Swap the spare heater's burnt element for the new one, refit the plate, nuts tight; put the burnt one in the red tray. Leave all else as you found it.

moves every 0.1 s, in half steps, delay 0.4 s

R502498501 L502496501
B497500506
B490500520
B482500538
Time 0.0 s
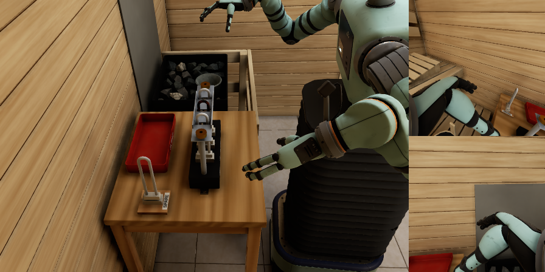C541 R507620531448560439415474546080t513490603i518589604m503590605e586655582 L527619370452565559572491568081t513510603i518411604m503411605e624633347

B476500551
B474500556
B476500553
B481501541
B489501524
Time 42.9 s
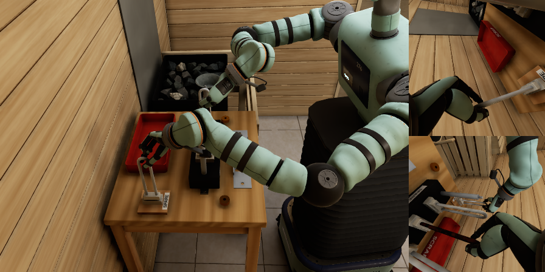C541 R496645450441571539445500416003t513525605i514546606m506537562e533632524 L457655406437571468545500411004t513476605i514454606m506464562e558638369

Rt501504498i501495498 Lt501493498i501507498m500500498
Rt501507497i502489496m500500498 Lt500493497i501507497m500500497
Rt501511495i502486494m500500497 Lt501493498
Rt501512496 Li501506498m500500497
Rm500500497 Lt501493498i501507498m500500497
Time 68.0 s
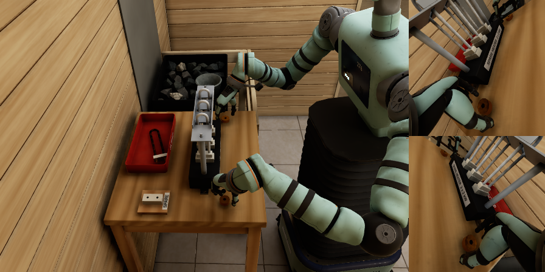C541 R513694496501600500415500447033t513507605i513568605m505537562e578689550 L508693404500600500578500438032t513492605i513431605m506464563e588662353

Rt500504500i500495500 Lt500496500i500505500
Rt500504500i500495500 Lt500496500i500505500
Rt500505500i500495500 Lt500496500i500505500
R502496500t500505500i500495500 Lt500495500i500505500
Rt500505500i500495500 Lt500495500i500505500
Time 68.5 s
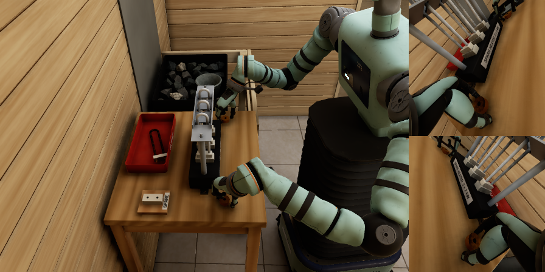C541 R513696496500600500415500447024t513512605i513561605m505537562e580690550 L508696404500600500578500438023t513487605i513439605m506464563e589664354

Rt500505500i500494500 Lt500495500
Rt500503499i500497499 Lt500496499i500504499
Rt500508498i501492497m500500499 Lt500492498i501509497m500500498
Rt501514497i502488496m500500497 Lt501487496i502514495m500500497
Rt501514497i502487496 Lt501486497
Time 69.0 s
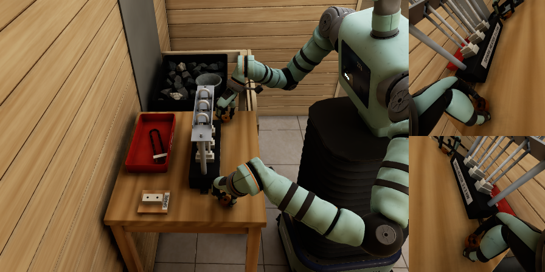C541 R513696496500600500415500447016t513517605i513555606m505537562e580690550 L508696404500600500578500438016t513482605i513445606m506464563e589664354

Rt501515497i502487496m500500497 L502496502t501485497i502513496m500500497
Rm500500497 Lm500500497
R502494502 L502494502
R502480502m500500497 L502480500m500500497
R500462500 L502460500
R498434498 L500432502e480472494
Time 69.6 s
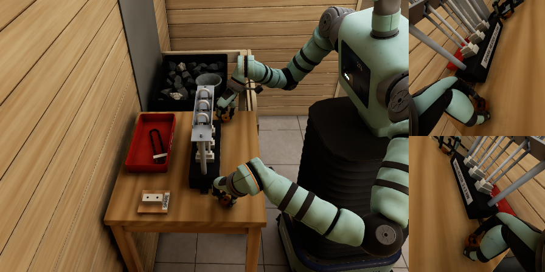C541 R513696496500600500415500447014t513519604i513554605m505537559e580690550 L508696404500600500578500438014t513481604i513446605m506464559e589664354

R496408498500502500500m500500498 L496410504500498500500i502514496m500500498e470460491
R492394498500504498500 L492394504e464446491
R488388498500504500500 L490388506500498500500
R488384498500504500500m500501498 L490386506500496500500m500499498
R490386498500506500500 L490388508
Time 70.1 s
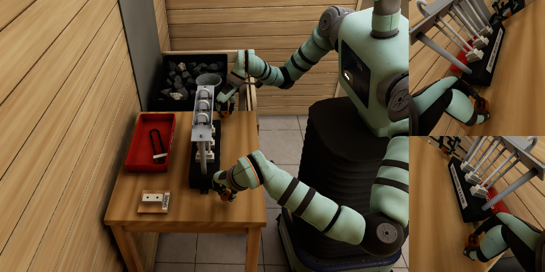C541 R513688496500600500415500447014t513519605i513554605m505537555e575687550 L508688404500600500578500438014t513481604i513446605m506463556e587660353

R484392490500506500500 L486390516500496500500
R476402480498506500500 L480400526500496500500
R467426461498506500500 L469426545500496500500e441462541
R459452445 L463454561500496500500
R459478443500504500500 L467478561
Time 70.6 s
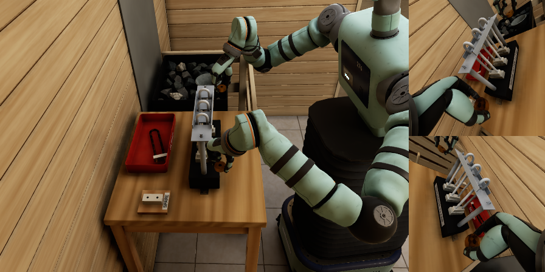C541 R510658495500600501413501451014t513519605i513554605m505538553e552666554 L505658406500600500580500440014t513481604i513446606m506463553e577642350

R467494453 L475494552500498502500
R483504470498502502500 L485502534
R496510486 L496506516
hold
hold
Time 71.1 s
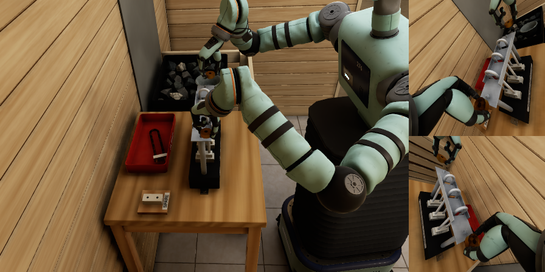C541 R500641484502600501410502456015t513519605i513554605m505538552e539647545 L496642418501600500582499443014t513481604i513446606m506462553e563631360

R502498500
L502498502
hold
R502498500 L502500502
R502502498 L500502502
